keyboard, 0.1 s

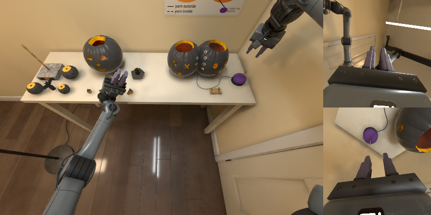R 440 407 510, 19 95 24, -79 0 61, 34. L -159 386 352, 59 -81 2, -81 -59 -7, 16. Base. Camera 632, 0 89 46, 100 0 0

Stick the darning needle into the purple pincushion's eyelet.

esc
